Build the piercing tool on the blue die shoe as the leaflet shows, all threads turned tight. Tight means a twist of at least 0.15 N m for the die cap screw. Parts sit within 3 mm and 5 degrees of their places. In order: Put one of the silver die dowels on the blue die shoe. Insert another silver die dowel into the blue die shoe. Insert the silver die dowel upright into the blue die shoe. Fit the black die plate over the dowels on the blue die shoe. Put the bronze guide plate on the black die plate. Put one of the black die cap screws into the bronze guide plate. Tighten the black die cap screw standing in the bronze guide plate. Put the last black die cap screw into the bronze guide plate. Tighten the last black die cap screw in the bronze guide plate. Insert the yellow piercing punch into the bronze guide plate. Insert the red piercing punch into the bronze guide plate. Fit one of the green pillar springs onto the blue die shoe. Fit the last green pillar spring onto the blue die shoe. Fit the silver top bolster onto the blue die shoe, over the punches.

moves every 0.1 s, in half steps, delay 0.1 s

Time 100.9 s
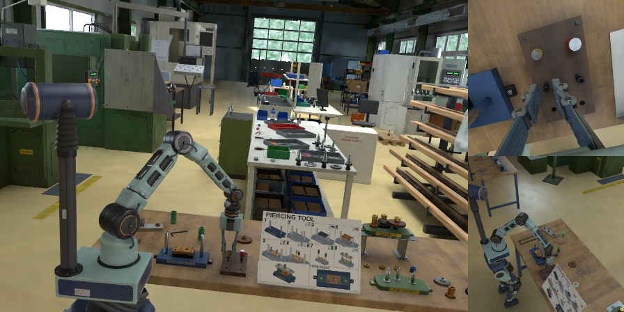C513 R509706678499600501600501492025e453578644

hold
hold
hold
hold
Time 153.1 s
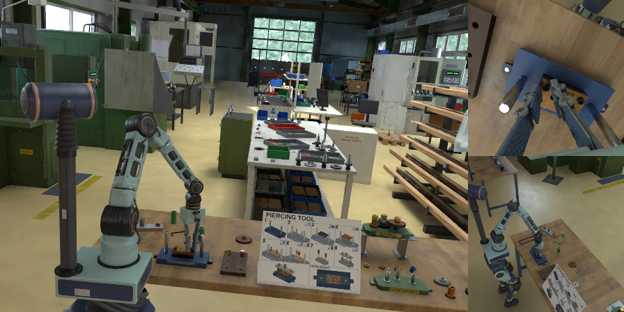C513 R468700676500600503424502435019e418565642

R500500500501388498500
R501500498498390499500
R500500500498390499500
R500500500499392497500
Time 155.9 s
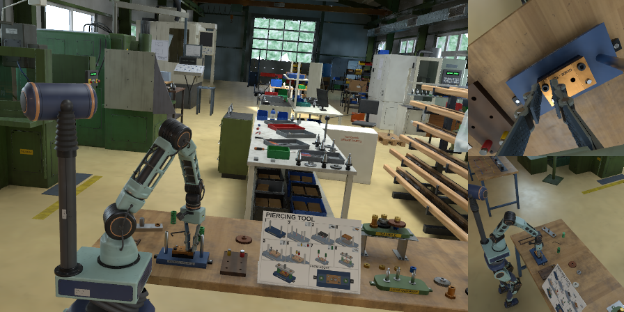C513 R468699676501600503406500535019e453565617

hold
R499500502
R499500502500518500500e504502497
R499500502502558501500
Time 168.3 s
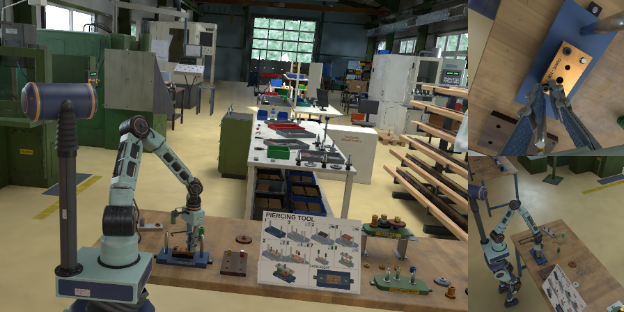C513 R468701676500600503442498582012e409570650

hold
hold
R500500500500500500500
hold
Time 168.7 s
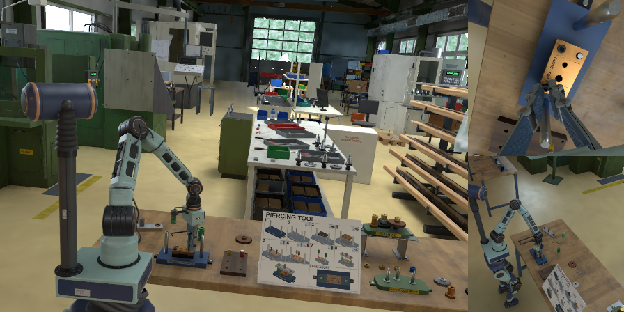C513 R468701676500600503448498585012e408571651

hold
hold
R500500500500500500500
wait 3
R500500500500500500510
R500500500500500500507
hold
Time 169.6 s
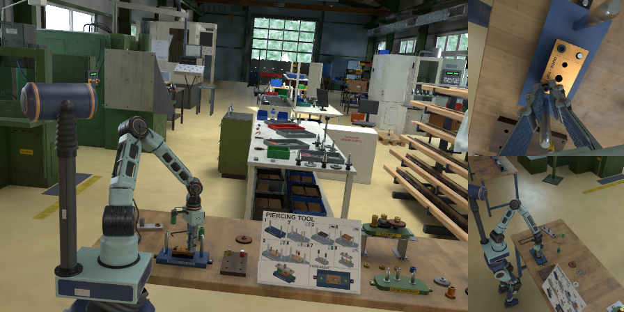C513 R468701676500600503448498585013e408571651

hold
R500500500500498500500
R500498500500484500500
R500494500500466500500
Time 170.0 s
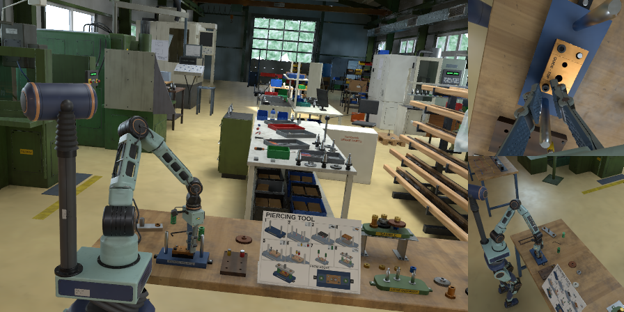C513 R468701676500600503447498585019e408571651

R500496500500436500500
R498500499500408500500
R500500500499394497500
R500500500499390497500
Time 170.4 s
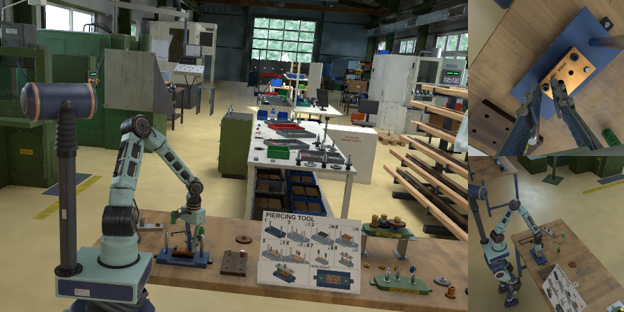C513 R468700676500600503415498553019e412568647

R500500500499390497500
R500500500499390497500
R500500500500390500500
R498500499498390499500
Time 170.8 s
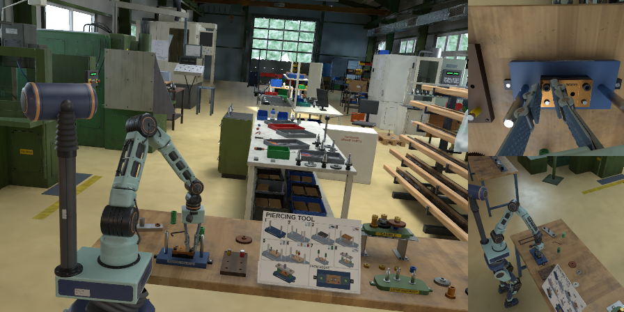C513 R468700676501600503404502472019e419565642

R500500500499388497500
R500500500501390498500
R500500500500392500500
R500500500498390499500
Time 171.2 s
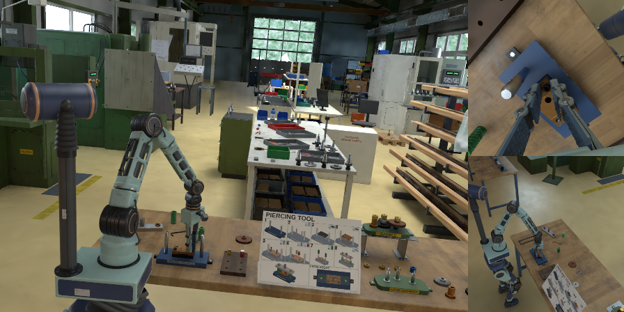C513 R468700676501600503456503410019e425563638

R500500500499390497500
R500500500499392497500
R500500500499392497500
R500500500500390500500
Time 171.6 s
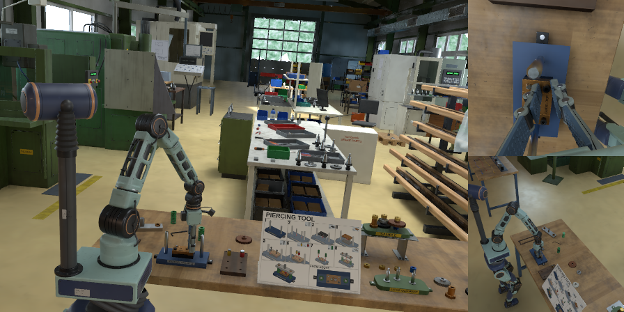C513 R468700676501600503536502407019e429562634

R500500500500390500500
R500500500499388497500
R498502499499390497500
R498502499499392497500
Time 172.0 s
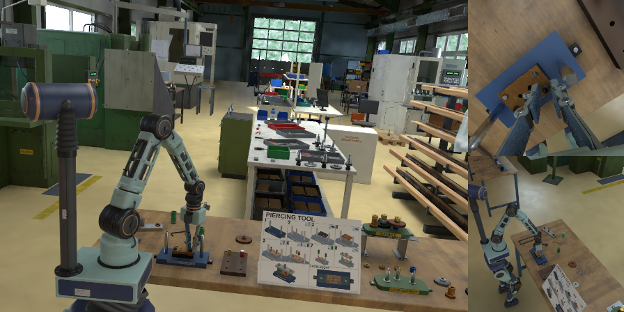C513 R468700676500600503594501465019e434562631

R500500500501392498500
R500500500500390500500
R500500500498390499500
R500500500499390497500
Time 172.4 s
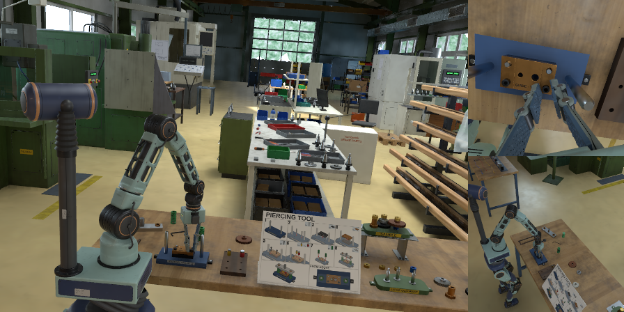C513 R468700676500600503589499545019e439562627

R500500500501390498500
R500500500501390498500
R502500501499390497500
R499500502499390497500
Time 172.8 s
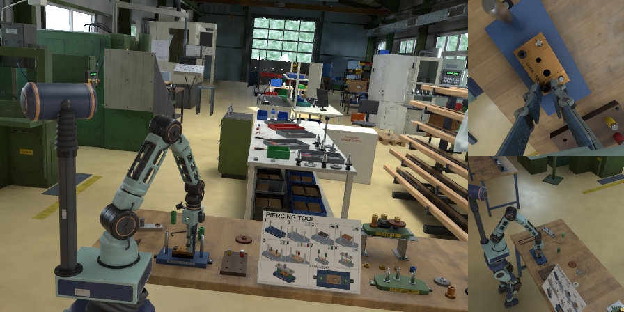C513 R468700676500600503527497596019e444563624

R499500502501390498500
R500500500501390498500
R501500498499390497500
R498502499499394497500
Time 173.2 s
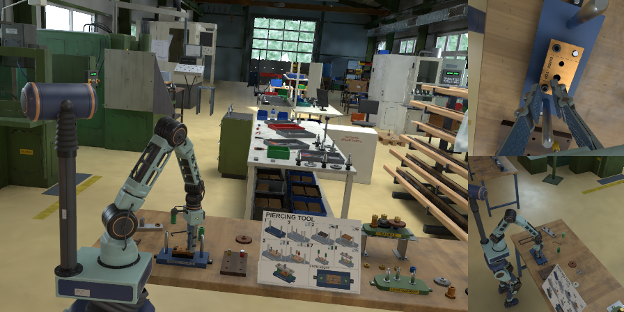C513 R468700676500600503446498584019e449564620

R500502500500432500500e529510481
R500500500500474500500
hold
R499500502500500500481
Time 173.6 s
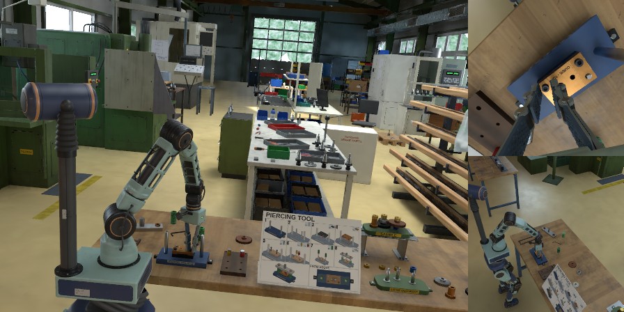C513 R468700676500600503412499547019e454566617

hold
hold
hold
R497500501502506501500
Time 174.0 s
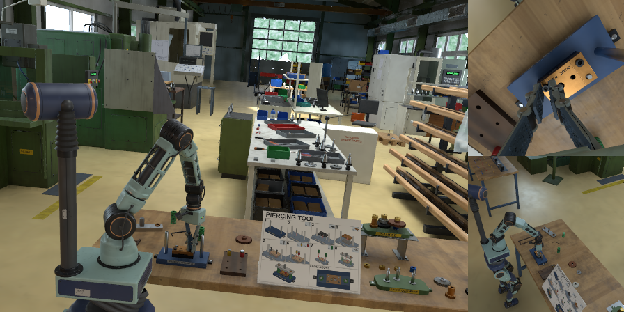C513 R468700676500600502412499547012e455566617

R497500501502540501500
R497500501501580503500
R497500501501600503500
R497500501501604503500
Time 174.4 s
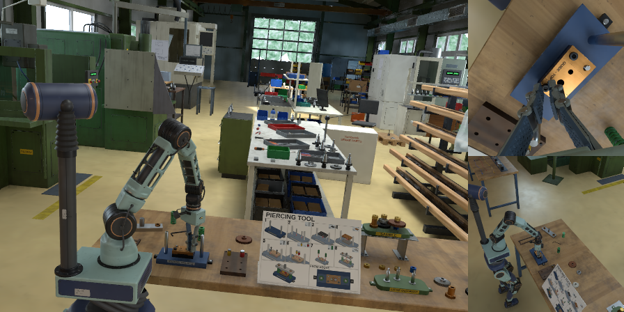C513 R468700676500600503430498571011e452565618

R497498501501606503500
R497498501501606503500
R496498503501606503500
R496498503501604503500
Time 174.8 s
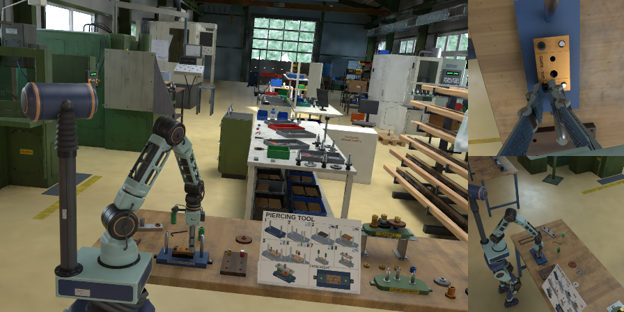C513 R468700676501600503500497600011e446563622

R496498503501606503500
R498498504503606504500
R498498504503604504500
R497498505501604503500
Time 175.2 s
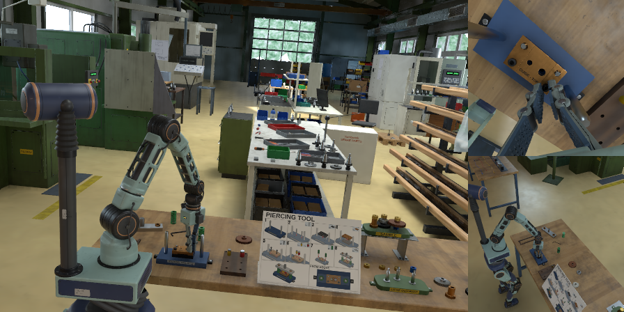C513 R468700676501600503571498570011e441562626

R497498505501604503500
R499498506501606503500
R500498504501606503500
R500498504502604501500
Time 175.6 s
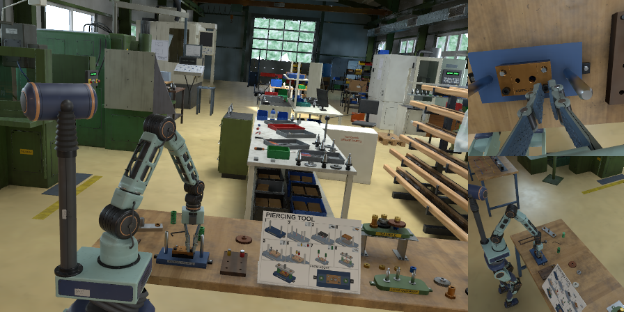C513 R468700676500600502600500500011e437562629

R502498505502606501500
R502496505502606501500
R502496505504606502500
R503496504504606502500
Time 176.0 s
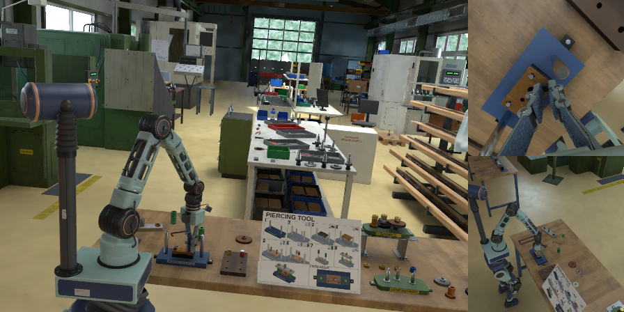C513 R468700676500600502571501429011e432562633

R503496504502606501500
R503496504502606501500
R504496502502606501500
R504496502502606501500
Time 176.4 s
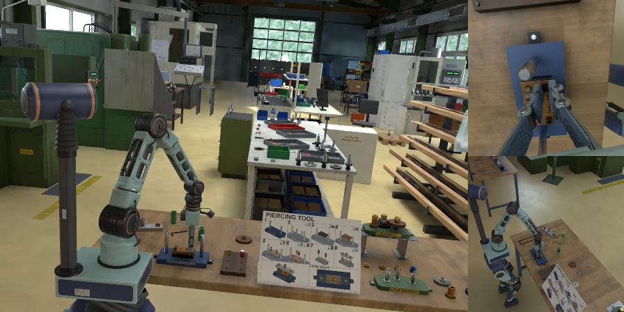C513 R468701676500600502500502400011e428563636

R504496502502606501500
R504496502502606501500
R504494500502604501500
R503494499500604500500
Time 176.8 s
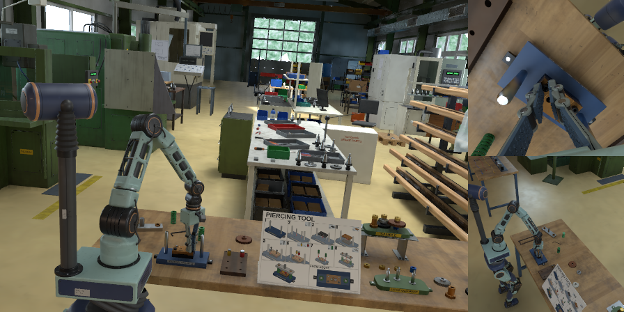C513 R468701676500600503429502430011e423564640

R503494499500606500500e475506515
R503494499500604500500
R503494499501604503500
R503494499502600501500
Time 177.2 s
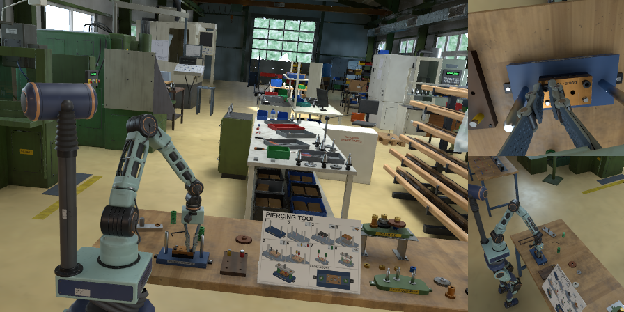C513 R468701676500600503400500501011e418566643

R500494500500564500500
R500494500500524500500
R500494500500504500500
hold
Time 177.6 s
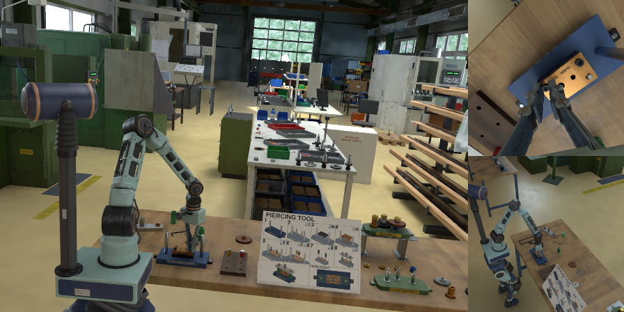C513 R468701676500600503412499548011e414567646

R500494500500502500500
R500494500500516500500
R500492500500532500500
R500492500500540500500
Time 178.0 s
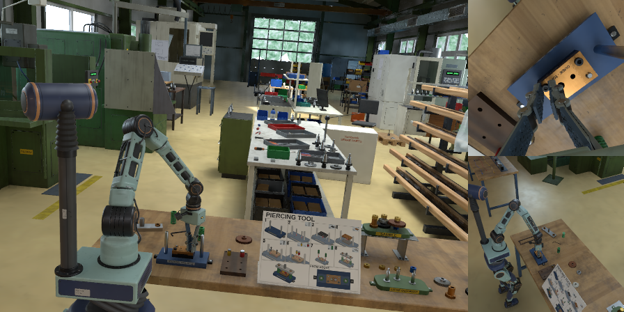C513 R468701676500600503415499552011e413568647

R500492500502542501500
R500492500502544501500
R500492500500544500500
R498492499499544502500e474512516
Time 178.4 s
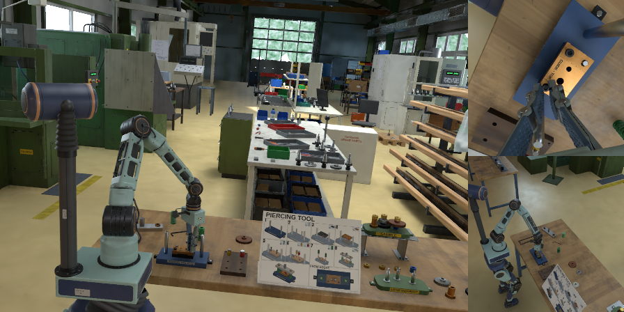C513 R468701676500600503435498576012e411569649

R498492499502540501500e465520525
R497492501500526500500e472516517
R499492502500512500500e486506506
Re496500498
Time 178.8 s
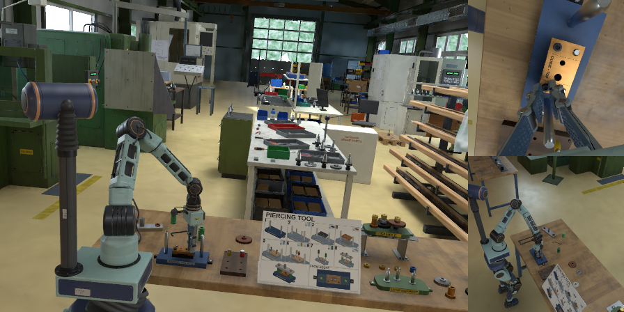C513 R468701676501600503458498590012e405573653

hold
hold
hold
hold
R497492501500510500500e486506506
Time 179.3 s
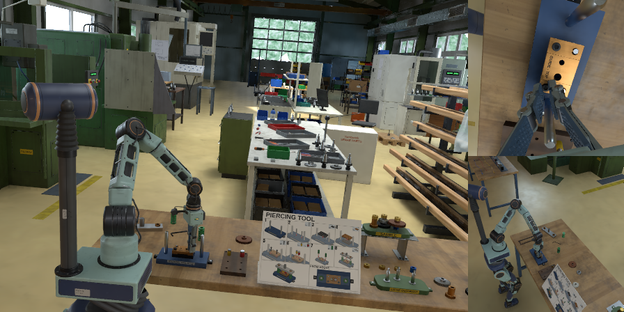C513 R468701676500600503459498591012e405573654

R497492501500520500500e474516516
R497492501500526500500e470524521
R497492501502524501500e470526521
R497492501502514501500e479516512
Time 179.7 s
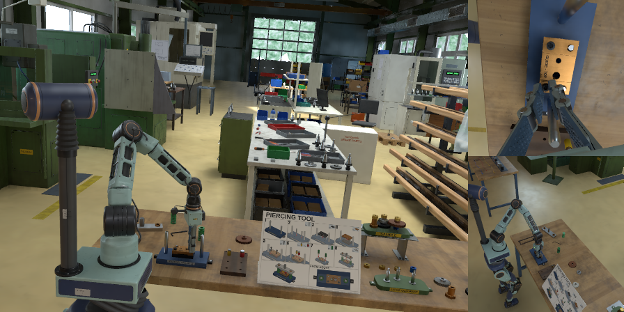C513 R468701676501600503473498596012e401577657

hold
hold
R498500499500500500500
hold
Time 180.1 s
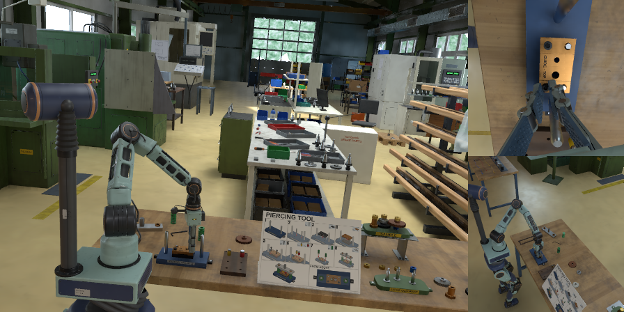C513 R468701676501600503477497597012e398579659

hold
hold
R500500500500500500500
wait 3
R500500500500500500510
R500500500500500500507
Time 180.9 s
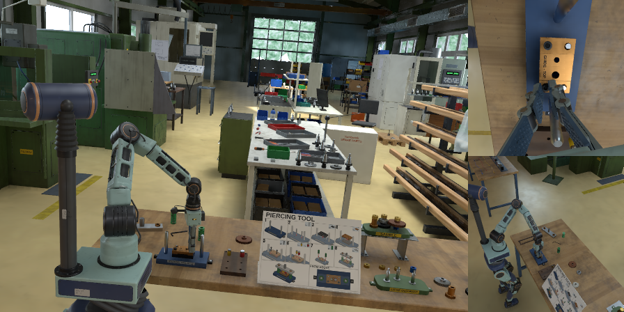C513 R468701676501600503477497597012e398579659

hold
hold
hold
R498498499499490502500
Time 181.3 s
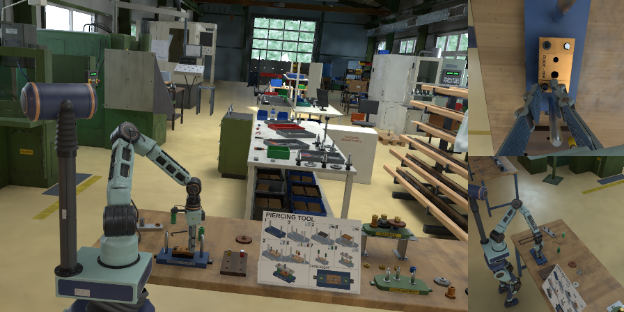C513 R468701676501600503477497597019e398579659

R497494501499474502500
R497494501500454500500
R498498499501434498500
R501500498499424497500
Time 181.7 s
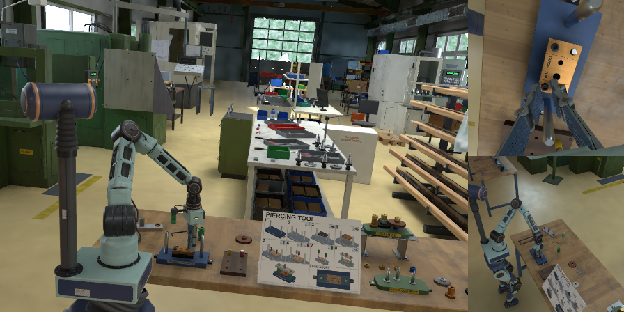C513 R468700676500600503453497588019e400577657

R500500500498420499500
R499500502498420499500
R500500500499422497500
R500500500501442498500
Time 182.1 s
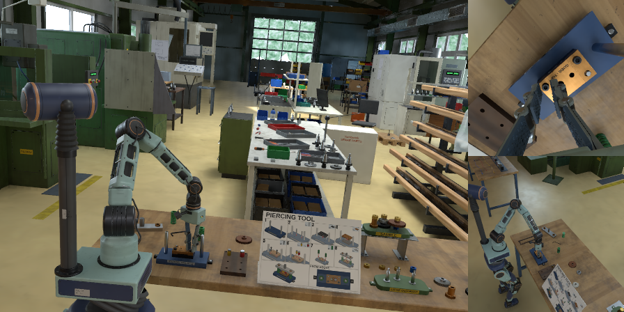C513 R468700676500600503411499546019e405573653

R500500500500472500500
hold
R500500500500500500481
hold
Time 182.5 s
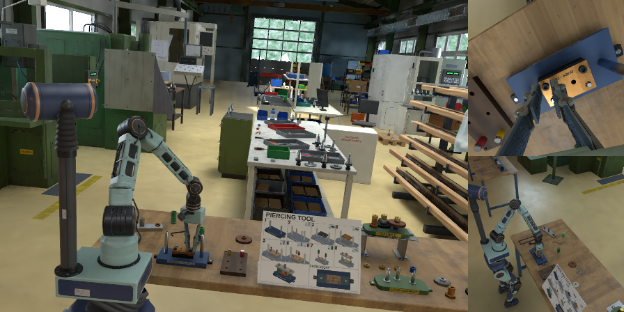C513 R468700676500600503404500528019e407571651

hold
hold
hold
hold
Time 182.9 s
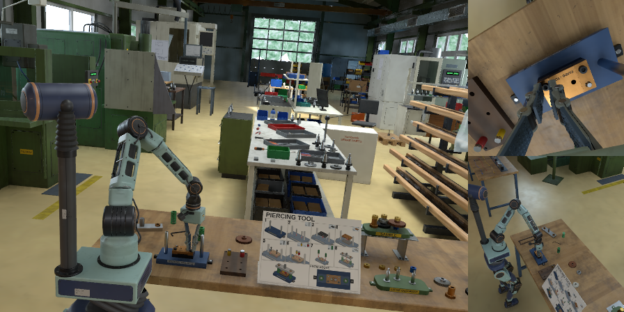C513 R468700676500600503404499528012e407571651

hold
R500498500500512500500
R500498500500530500500
R500498500500542500500
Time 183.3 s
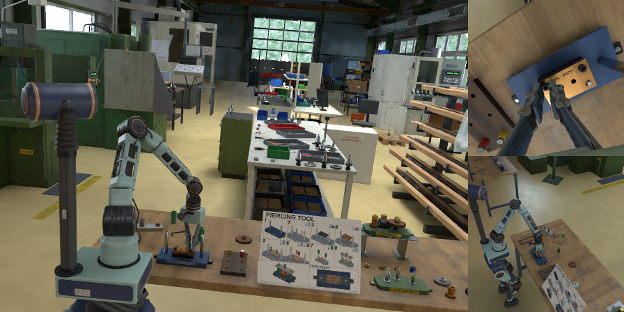C513 R468700676500600503406499534012e407571651

R500498500502544501500
R500498500502542501500
R500498500499542502500
R500498500499542502500
